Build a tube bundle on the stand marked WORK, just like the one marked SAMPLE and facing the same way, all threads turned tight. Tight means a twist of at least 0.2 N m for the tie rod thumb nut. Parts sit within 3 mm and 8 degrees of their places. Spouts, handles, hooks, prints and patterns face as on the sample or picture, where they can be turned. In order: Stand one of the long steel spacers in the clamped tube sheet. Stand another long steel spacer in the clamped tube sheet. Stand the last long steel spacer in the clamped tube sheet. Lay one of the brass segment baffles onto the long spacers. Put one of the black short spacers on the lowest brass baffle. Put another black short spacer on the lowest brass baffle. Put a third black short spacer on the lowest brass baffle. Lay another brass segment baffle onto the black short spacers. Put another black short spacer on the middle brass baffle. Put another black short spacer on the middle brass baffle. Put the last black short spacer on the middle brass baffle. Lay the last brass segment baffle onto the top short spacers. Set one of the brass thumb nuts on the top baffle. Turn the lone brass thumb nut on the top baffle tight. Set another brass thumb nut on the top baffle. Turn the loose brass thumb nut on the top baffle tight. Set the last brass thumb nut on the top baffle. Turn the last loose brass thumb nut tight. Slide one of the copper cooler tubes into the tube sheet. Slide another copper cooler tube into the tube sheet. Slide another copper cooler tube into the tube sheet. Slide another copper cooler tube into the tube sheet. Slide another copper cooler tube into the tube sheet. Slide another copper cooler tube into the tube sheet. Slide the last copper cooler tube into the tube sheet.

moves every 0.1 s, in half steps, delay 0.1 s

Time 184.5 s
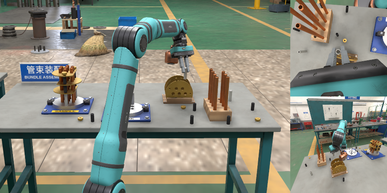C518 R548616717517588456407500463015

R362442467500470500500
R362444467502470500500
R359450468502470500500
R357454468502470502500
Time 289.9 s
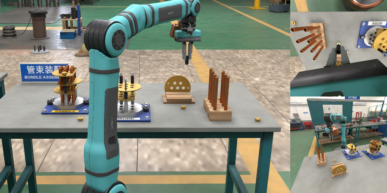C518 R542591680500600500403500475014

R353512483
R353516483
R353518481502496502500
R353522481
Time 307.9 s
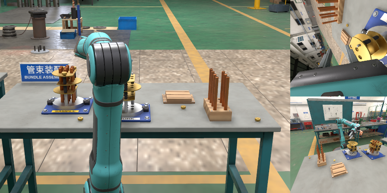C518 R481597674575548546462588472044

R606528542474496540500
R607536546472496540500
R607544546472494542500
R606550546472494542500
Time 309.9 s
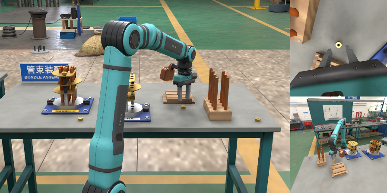C518 R545648703500600500424500436044

hold
hold
R498512498
R498530498
R498548498
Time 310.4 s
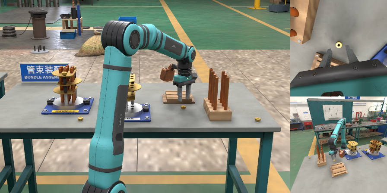C518 R545648703500600500423500436044

R498554498
R498546498
R498534498
hold
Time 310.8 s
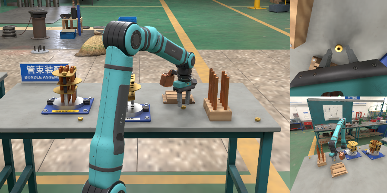C518 R545656703500600500423500436044

hold
hold
R498498498500500500460
R500498498500500500460
R500498498500500500460
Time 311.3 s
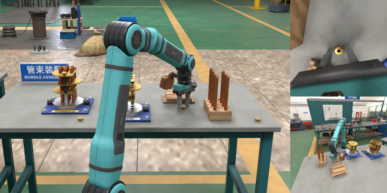C518 R545659703500600500423500436044

hold
R498498498500500500460
R498496498500500500475
hold
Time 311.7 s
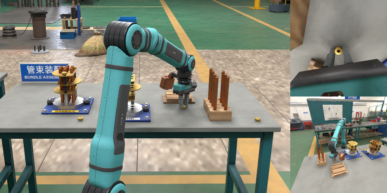C518 R545659703500600500423500436025

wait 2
R490480498
R480462496502498500500
R458434496502494500500
R438412493502490500500
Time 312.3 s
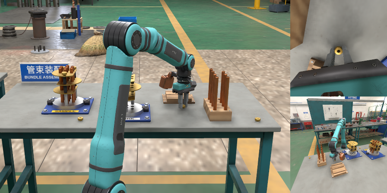C518 R544657703500600500424500435025

R420398493500482500500
R410392492500476500500
R404390491500472500500
R402390490500470502500
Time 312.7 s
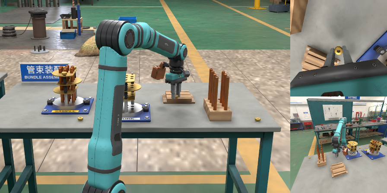C518 R533643702500600500429500429025

R400392490500468502500
R398394490500468502500
R394400489500468500500
R390402490500470500500
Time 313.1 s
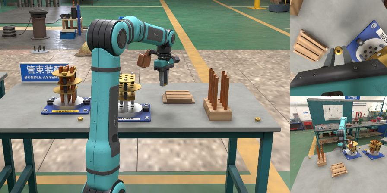C518 R520628702500600500440500420025

R386408489500470500500
R382414489500470502500
R378430490500474502500
R380448490500478502500
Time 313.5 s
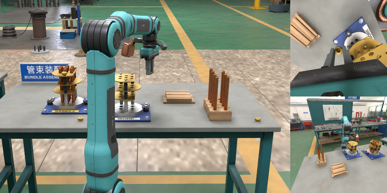C518 R500612700501600500457500410025

R400478492
R426502493
R456510494
hold
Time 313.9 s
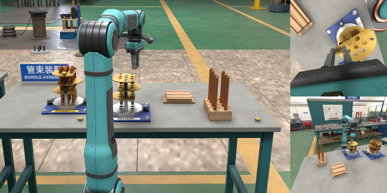C518 R484606699500600500465500406025

hold
hold
hold
R500504498
R500508498
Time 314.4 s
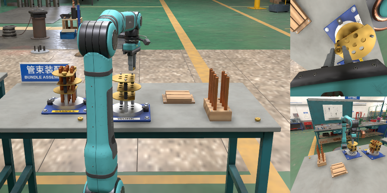C518 R481608699500600500466500406025

R498514498
R498516498
R498516498
R498516498
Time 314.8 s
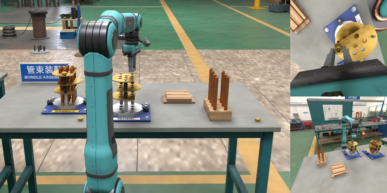C518 R481610699500600500466500406025

hold
hold
hold
hold
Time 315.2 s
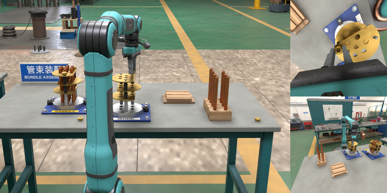C518 R481612699500600500466500406024

hold
R498498498500542500500
R498498498500586500500
R498498498500620500500
R498498498500634498500
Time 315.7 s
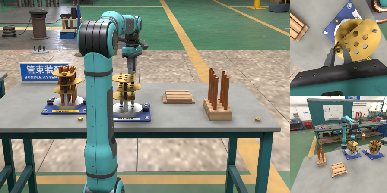C518 R481612699500600500443500418024

R498500498500640498500
R498500498500642500500
R498500498500642500500
R498500498500642500500
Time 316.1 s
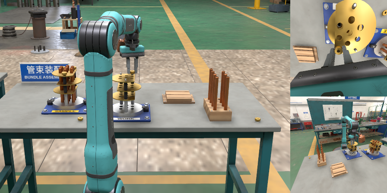C518 R481612699500600500404500471024

R498500498500642498500
R498500498500642498500
R498500498500642500500
R498500498500642500500
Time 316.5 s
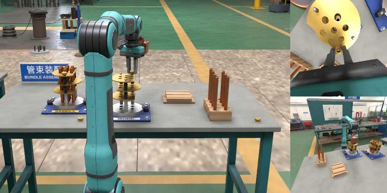C518 R481612699500600500417500555024

R498500498500642500500
R498500498500642500500
R498500498498642500500
R498500498498642500500
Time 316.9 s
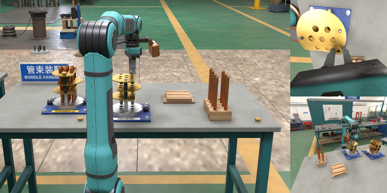C518 R481612699500600500480500598024

R498500498500642500500
R498500498500642500500
R498500498500642500500
R498500498500642502500
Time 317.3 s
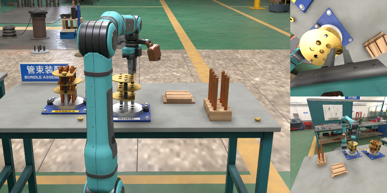C518 R481612699500600500554500584024

R498500498500642502500
R498500500500634502500
R498500500500598500500
R498500500500556500500
